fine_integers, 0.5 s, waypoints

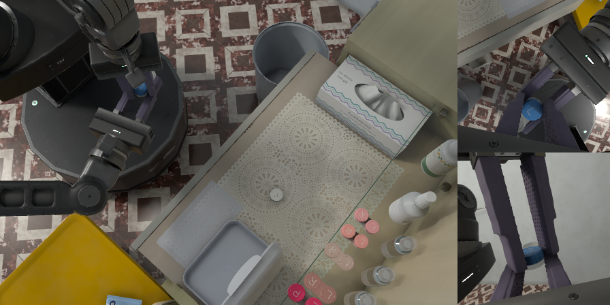R 395 -4 195, -32 95 0, 95 32 0, 28. L 411 -35 222, 0 0 -100, -62 -78 0, 29. Camera 796 -217 961, -22 25 -94, 76 65 0
39495,-363,19535,-9633,-13457,-9607,2751,41063,-3490,22220,29647,-10308,-2,2929

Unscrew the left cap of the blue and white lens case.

39527,-402,19567,-9619,-13450,-9608,0,41184,-3361,22198,30698,-6602,-44,4429
